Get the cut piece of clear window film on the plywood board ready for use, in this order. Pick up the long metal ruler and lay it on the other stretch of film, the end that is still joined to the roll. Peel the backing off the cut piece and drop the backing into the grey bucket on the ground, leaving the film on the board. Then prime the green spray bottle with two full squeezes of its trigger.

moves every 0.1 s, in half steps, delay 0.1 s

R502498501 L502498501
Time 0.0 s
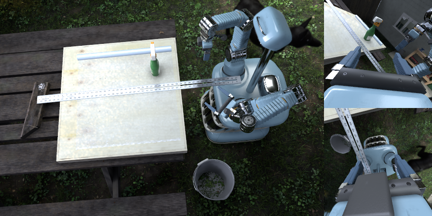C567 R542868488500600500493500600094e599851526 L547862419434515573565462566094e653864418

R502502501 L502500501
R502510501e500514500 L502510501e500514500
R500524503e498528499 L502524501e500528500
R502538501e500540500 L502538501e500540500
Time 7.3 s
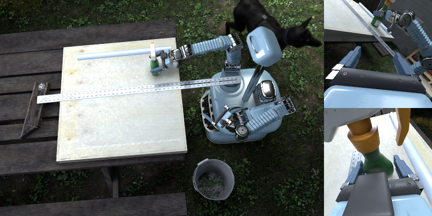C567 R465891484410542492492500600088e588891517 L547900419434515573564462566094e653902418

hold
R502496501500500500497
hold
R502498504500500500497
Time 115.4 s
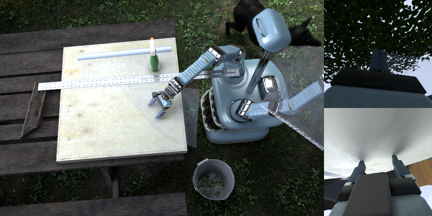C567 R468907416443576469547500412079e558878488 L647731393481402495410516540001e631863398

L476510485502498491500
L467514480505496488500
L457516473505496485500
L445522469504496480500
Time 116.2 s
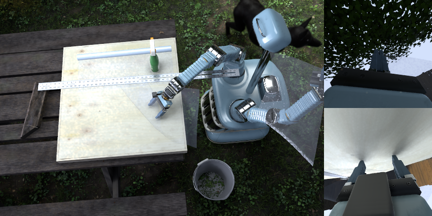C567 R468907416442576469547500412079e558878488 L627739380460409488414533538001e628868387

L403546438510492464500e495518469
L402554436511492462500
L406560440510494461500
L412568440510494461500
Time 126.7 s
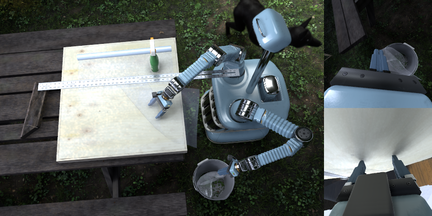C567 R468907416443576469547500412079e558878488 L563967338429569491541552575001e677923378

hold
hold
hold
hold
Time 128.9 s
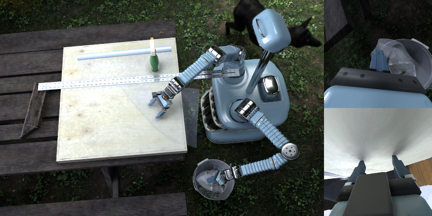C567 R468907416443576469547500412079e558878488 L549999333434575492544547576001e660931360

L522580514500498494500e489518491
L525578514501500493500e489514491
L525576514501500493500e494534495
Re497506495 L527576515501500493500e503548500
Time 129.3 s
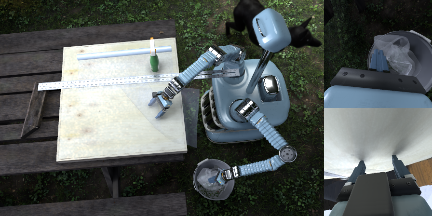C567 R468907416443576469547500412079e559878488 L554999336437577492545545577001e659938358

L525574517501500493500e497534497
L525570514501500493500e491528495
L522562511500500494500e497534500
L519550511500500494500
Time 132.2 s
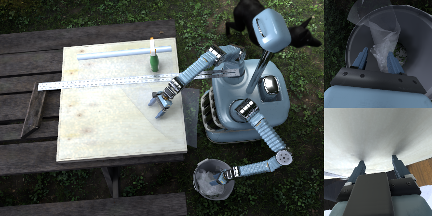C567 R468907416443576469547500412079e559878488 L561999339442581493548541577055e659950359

hold
hold
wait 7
L502488501
L506474502499500502500
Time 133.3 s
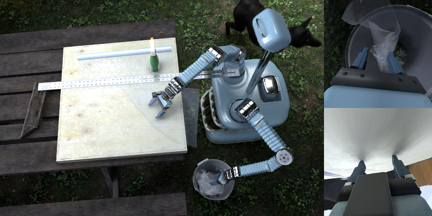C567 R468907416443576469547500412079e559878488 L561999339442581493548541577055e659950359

L513450500499500504500e513456506
Re497504497 L517428502499500504500e515426507
L523404501499500507500e509394511
L523390504501500508500e506372518
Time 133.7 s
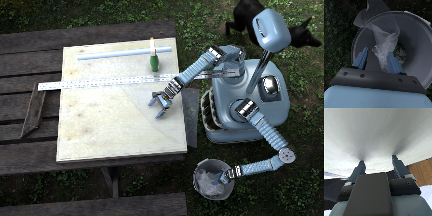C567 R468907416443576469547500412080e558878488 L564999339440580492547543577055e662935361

L517382502501500508500e505378528
L510376501501498508500e529418546
L500376500502498510500e544460553
L492376501504500511500e548486552
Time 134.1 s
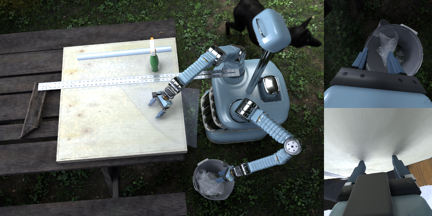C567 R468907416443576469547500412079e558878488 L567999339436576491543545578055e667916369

L487376500504500511500e540494545
L489374498505498510500e534494540
L487374497505498510500
L486372498505500510500
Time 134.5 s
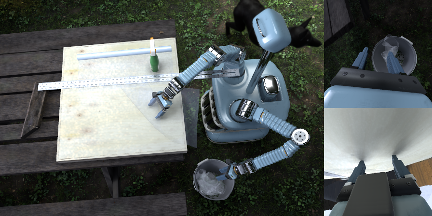C567 R468907416443576469547500412079e558878488 L565984339431572493540545580055e673913377

L486374498505500510500e510492519
L484374500508500509500e506494511
L483374501508502509500e500496503
L480374501509502508500e491488495
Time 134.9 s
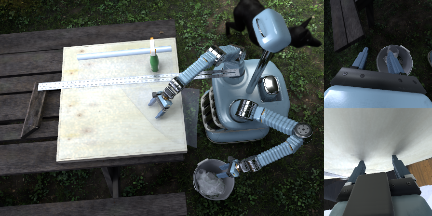C567 R468907416443576469547500412079e558878488 L563963339428569495537544582055e674911380

L479376503512504508500
L478376504512504508500
L476376506512506508500e472478481
L476376506513506506500e467478477
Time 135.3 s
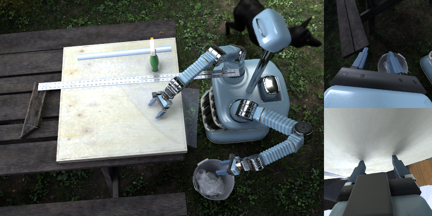C567 R468907416443576469547500412079e558878488 L558938339425566502537540584055e671906379

L475374508513508506500e461474475
L475374508513506506503e454468476
L470378511516506506500e449464477
L460382516517506504506e439460476
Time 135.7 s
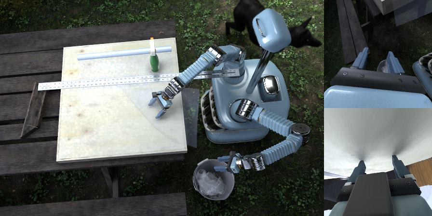C567 R468907416443576469547500412079e558878488 L553911341423562512540533586058e661898374

L445392527519506503500e430456477
L430404538520506501508
L417424547521506500500
L412440551521506500506
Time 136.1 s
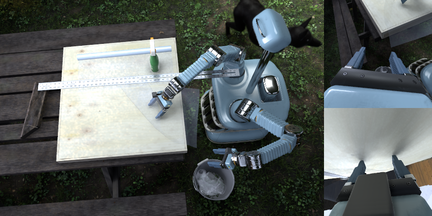C567 R468907416443576469547500412079e558878488 L541891347423559524543521588071e645888371

L417452547520506499500e424468487
L432462539517504499500e435478489
L452472528511502499500
L472482518
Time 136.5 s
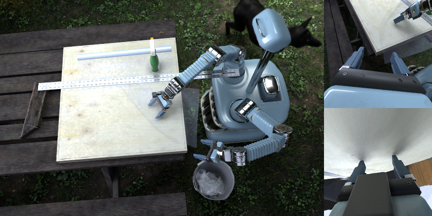C567 R468907416443576469547500412079e559878488 L525882355425557534547508588077e632882369

L488488511502500501500
L497494503502500501503
hold
L502498501
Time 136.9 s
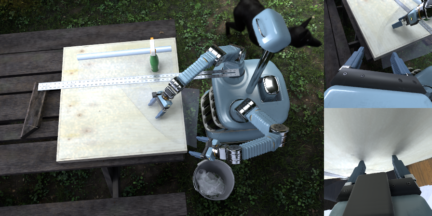C567 R468907416443576469547500412079e559878488 L522881357425556536547507588081e630882369

hold
hold
hold
L496502507500498500497
L488508516501494498500
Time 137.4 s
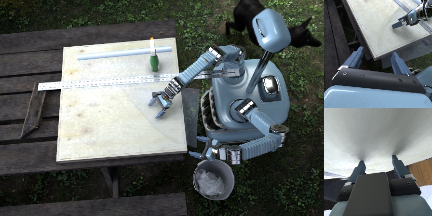C567 R468907416443576469547500412079e558878488 L522881357425556536547507588078e630882369

L476518534501488496497
L464528548501484496500
L452538562501480496497e503476527
L447544568502476494500e497472531
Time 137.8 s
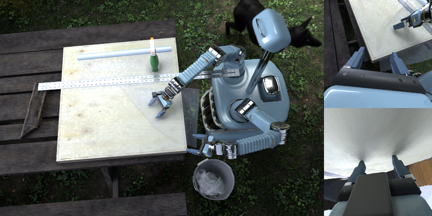C567 R468907416443576469547500412079e558878488 L516886364424558529539505592071e631878374

L446544572502474494497
L446544572504474495500
L443544569504476495497
L440542564502476494500
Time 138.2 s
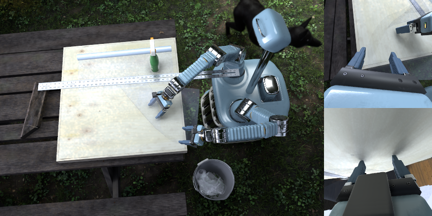C567 R468907416443576469547500412079e558878488 L506895377422560518525502597068e629872380

L437534543501482496497
L432524523501486498500
L432510505502490501497
L433502498499492502500
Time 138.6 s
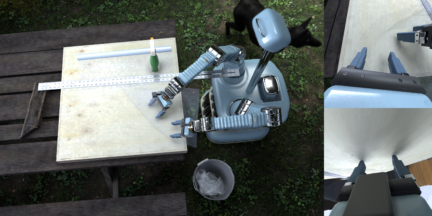C567 R468907416443576469547500412079e559878488 L491903386422562508510500599059e614863391

L437496493499494502497
L443496493499496502500
L446496493499496502497
L446496493499494502500
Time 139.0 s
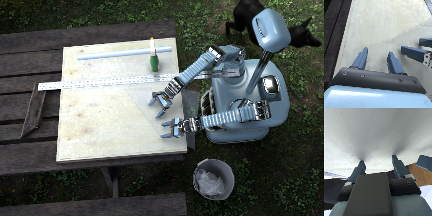C567 R468907416442576469547500412079e559878488 L478903384422562505507500600053e600860398

L443496493500494500497
L443496493500494500500
R503506503501498498500 L443496493500494500497
L446496493500494503500
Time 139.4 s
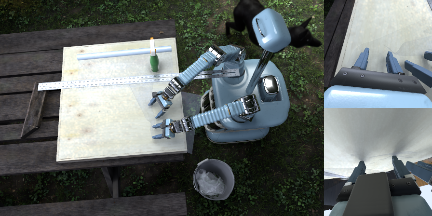C567 R468907416442576469547500412079e559878488 L466903383422563502502500600047e587860405

L444496494500494503497
L444496494499494502500
L443496496499494502497
L446496493
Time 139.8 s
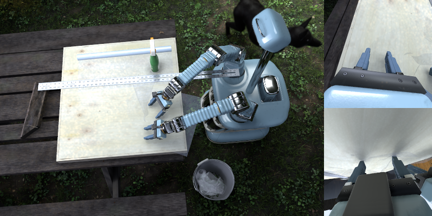C567 R468907416443576469547499412079e559878489 L456903381422562499499500600044e578863408

L457498495500496500497
L470496498
L485496503499498502497
L494496500
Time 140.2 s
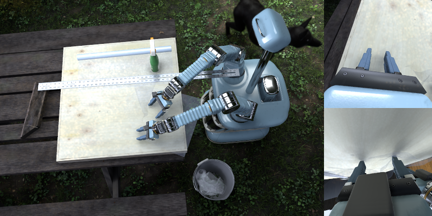C567 R468907416443576469547499412079e559878489 L446903380422563497496500600035e567867410

L499498502502500501497
hold
L502498501500500500497
hold
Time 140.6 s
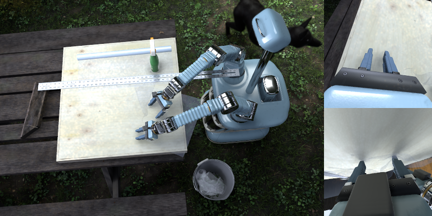C567 R468907416443576469547499412079e559878489 L446904380422562497496499600029e567867410

hold
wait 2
L508496497
L515496489
L523494483
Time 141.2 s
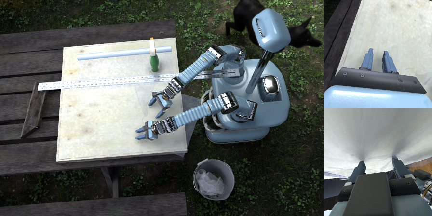C567 R468907416443576469547499412079e559878489 L446904380422562497496500600029e567867410

L527496478
L530496478
L531498479
L533496481
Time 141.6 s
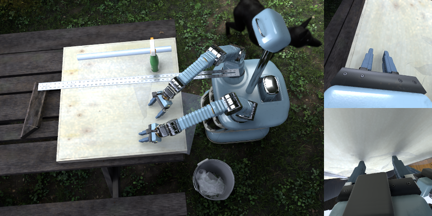C567 R468907416443576469547500412079e559878489 L452903375422562497496500600029e573865407

L533496481
L533496483
L534496485
L536496486
